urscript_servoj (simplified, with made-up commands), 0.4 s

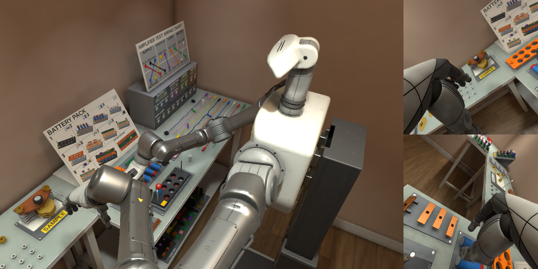R joints 42 11 -58 98 42 -66 -7, 540 151 74, 9 1 -100, 16 99 3, 19, tips 15 26 134, 16 76 135, 7 47 80, -11 44 71. L joints -15 97 6 144 53 -58 64, 464 402 292, 0 0 -100, -100 0 0, 104, tips 9 10 133, 25 -112 135, 7 -113 135, -11 -113 131. Torso joints 798. Base. Camera -19 739 1013, 33 -71 -62, -89 -46 5
right: servoj([0.7390, 0.1999, -1.0036, 1.7146, 0.7402, -1.1548, -0.1251])
right: rq_move(208)
right: set_thumb([0.015, 0.026, 0.134])
right: set_index([0.016, 0.076, 0.135])
right: set_middle([0.007, 0.047, 0.080])
right: set_ring([-0.011, 0.044, 0.071])
left: servoj([-0.2635, 1.6979, 0.1002, 2.5189, 0.9328, -1.0171, 1.1210])
left: rq_move(0)
left: set_thumb([0.009, 0.010, 0.133])
left: set_index([0.025, -0.112, 0.135])
left: set_middle([0.007, -0.113, 0.135])
left: set_ring([-0.011, -0.113, 0.131])
set_torso([0.798])
set_base([0.000, 0.000, 0.0000])

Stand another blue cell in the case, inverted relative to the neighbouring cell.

right: servoj([0.6971, 0.1951, -1.1112, 1.6959, 0.4966, -0.9993, -0.2291])
right: set_thumb([0.015, 0.026, 0.135])
left: servoj([-0.2628, 1.6982, 0.0993, 2.5189, 0.9326, -1.0168, 1.1216])
set_base([0.000, 0.000, 0.0004])
